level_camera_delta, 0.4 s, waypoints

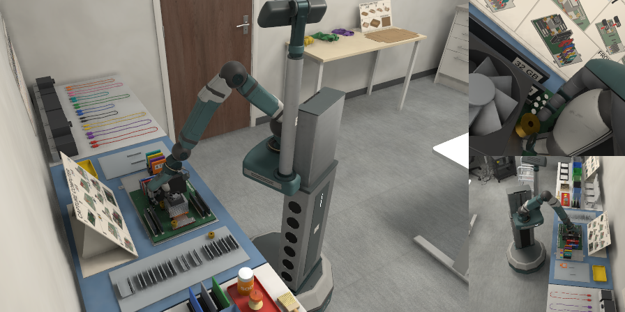R -310 1011 1148, 0 100 0, -93 0 -37, 13, tips 17 24 125, 16 61 125, 7 43 74. Base. Camera 1064, 0 57 82, 100 1 0

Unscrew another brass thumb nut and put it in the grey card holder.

R518499496500497500491t498509498i500501500m500500500 B500500500
